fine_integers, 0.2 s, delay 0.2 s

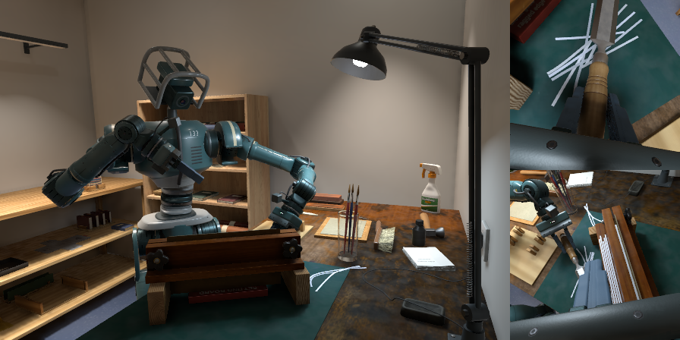R 531 -23 301, 19 75 -64, 97 -25 0, 0. L 468 200 59, 3 -64 -77, -100 -6 0, 30. Base. Camera 1420 -222 454, -92 37 -15, 38 93 -3
53070,-2322,30141,-19319,-15066,-9125,0,46801,20014,5930,18776,-17653,6786,2961,0,0,0

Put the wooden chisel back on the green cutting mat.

53044,-2324,30116,-19314,-15067,-9130,0,46780,20020,2007,18801,-17662,6812,0,20,-15,-4
